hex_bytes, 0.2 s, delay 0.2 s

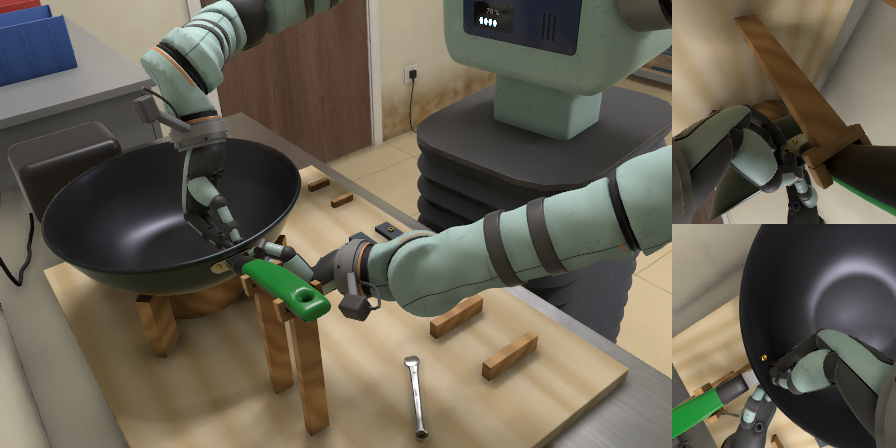R -143 380 546, 58 47 -67, -49 85 17, 0, tips 11 38 104, 18 42 105, 3 41 104. L -131 394 532, -87 -44 23, 37 -88 -29, 6, tips 15 -26 90, 15 -53 91, 5 -36 62. Base. Camera 1397, -4 56 83, 100 7 0

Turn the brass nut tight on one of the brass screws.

800800800800800800FFF8008008008008008008008008008067F57FD800800800FFF7FF7B88007FE83C801800800800800800800
